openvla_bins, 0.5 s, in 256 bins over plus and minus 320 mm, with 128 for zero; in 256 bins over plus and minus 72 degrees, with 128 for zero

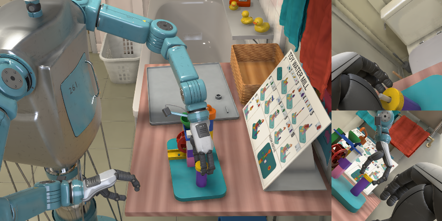R -106 229 1103, 67 47 58, 69 -69 -24, 36, tips 15 21 125, 21 72 125, 5 73 126. L 106 163 1174, 3 81 59, -32 -55 77, 44, tips 16 -17 125, 22 -76 125, 4 -76 125. Base. Camera 930, -4 -81 -59

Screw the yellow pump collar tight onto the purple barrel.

128 128 128 128 128 128 96 128 128 128 128 128 128 128 128 128 129 128 128 125 50 71 120 128 128 128 128 128 128 128 128 128 128 128 128
